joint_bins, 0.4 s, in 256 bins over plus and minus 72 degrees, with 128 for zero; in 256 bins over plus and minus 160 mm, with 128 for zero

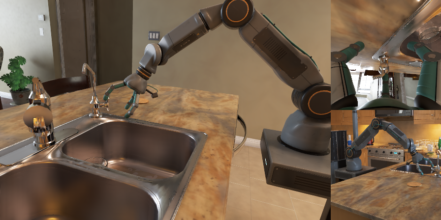R joints -5 43 83 23 31 -118, 746 115 958, 47 27 -84, -8 96 26, 110, tips 0 -62 147, 53 31 147, -58 32 146. Torso joints 502. Camera 313 820 1209, 31 -90 -30, -94 -34 6

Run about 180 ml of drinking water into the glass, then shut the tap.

122 119 141 128 121 146 176 128 128 128 128 128 128 123 133 128 128
